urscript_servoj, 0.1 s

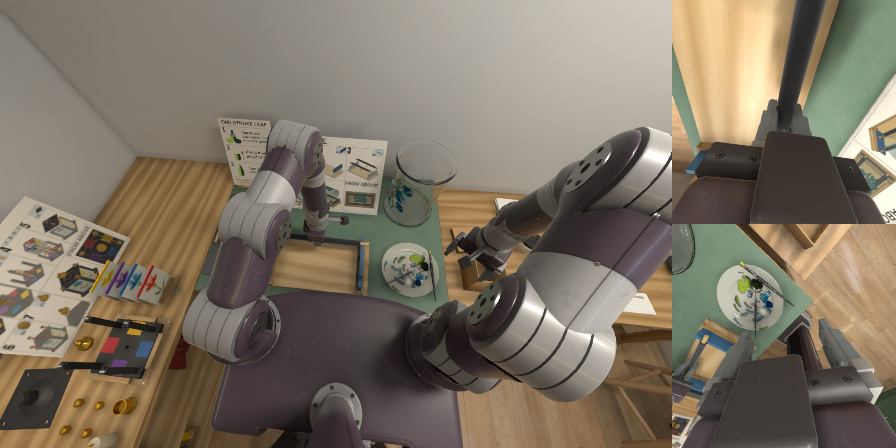R joints 30 -1 43 116 0 21 10, 290 -320 252, 0 0 -100, -64 -77 0, 94. L joints -14 61 9 105 -17 6 121, 406 110 70, -1 3 -100, 100 0 -1, 21. Torso joints 839. Base. Head 6 60. Camera 9 6 898, 49 5 -87, 10 -100 0
servoj([0.5223, -0.0093, 0.7512, 2.0258, 0.0052, 0.3722, 0.1680]) # right
rq_move(0) # right
servoj([-0.2438, 1.0701, 0.1505, 1.8385, -0.3040, 0.1034, 2.1136]) # left
rq_move(198) # left
set_torso([0.839])
set_base([0.000, 0.000, 0.0000])
set_head([0.0992, 1.0500])

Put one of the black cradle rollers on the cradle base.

servoj([0.5219, -0.0104, 0.7497, 2.0268, 0.0049, 0.3733, 0.1687]) # right
servoj([-0.2354, 1.1188, 0.1110, 1.8463, -0.1871, 0.0769, 1.9886]) # left
rq_move(255) # left
set_base([0.000, 0.000, -0.0001])
set_head([0.0987, 1.0483])
